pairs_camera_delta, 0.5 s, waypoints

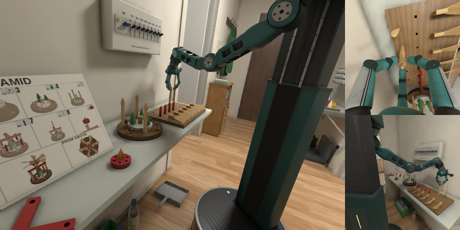R -10 -191 1178, -9 94 31, 38 33 -86, 27, tips 0 -22 152, 19 11 152, -19 11 153. Base. Camera 1112, 9 -94 -32

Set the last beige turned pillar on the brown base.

position x=-1 y=+8 z=+3 rotation rx=+0.7 ry=-0.5 rz=+0.3 grip=-27 thumb thumb_x=+0 thumb_y=+18 thumb_z=-6 index index_x=-20 index_y=-12 index_z=-9 middle middle_x=+21 middle_y=-12 middle_z=-9 | base forward=+0 left=+0 turn_left=+0.0
